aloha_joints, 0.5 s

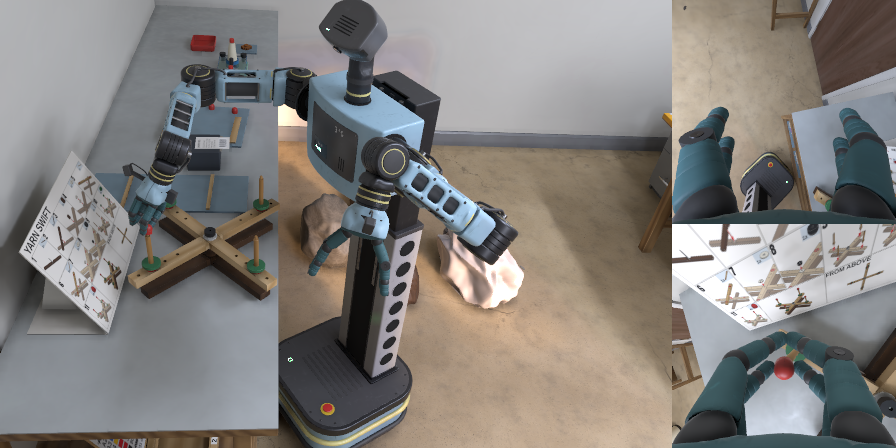R joints 93 31 -94 91 -112 79 22, 592 -121 219, 42 -7 -90, -70 -66 -27, 0, tips 19 -4 131, 19 9 131, -19 18 131, -19 -18 131. L joints 136 91 -94 114 -97 110 -23, 402 471 436, 42 24 -88, 73 -67 16, 112, tips 19 66 131, 19 -66 131, -19 -66 131, -19 66 131. Torso joints 752. Base. Camera 932 1110 1196, -48 -63 -61, -83 56 7
[2.371, 1.581, -1.645, 1.987, -1.696, 1.920, -0.406, 1.00, 0.019, 0.066, 0.131, 0.019, -0.066, 0.131, -0.019, -0.066, 0.131, -0.019, 0.066, 0.131, 1.618, 0.545, -1.634, 1.591, -1.954, 1.384, 0.383, 0.00, 0.019, -0.004, 0.131, 0.019, 0.009, 0.131, -0.019, 0.018, 0.131, -0.019, -0.018, 0.131, 0.752, 0.000, 0.000, 0.000]

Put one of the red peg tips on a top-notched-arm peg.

[2.371, 1.581, -1.645, 1.987, -1.695, 1.920, -0.406, 1.00, 0.019, 0.066, 0.131, 0.019, -0.066, 0.131, -0.019, -0.066, 0.131, -0.019, 0.066, 0.131, 1.632, 0.465, -1.641, 1.481, -1.901, 1.460, 0.316, 0.00, 0.019, -0.002, 0.130, 0.019, 0.005, 0.129, -0.019, 0.013, 0.129, -0.019, -0.013, 0.129, 0.752, 0.000, 0.000, 0.000]
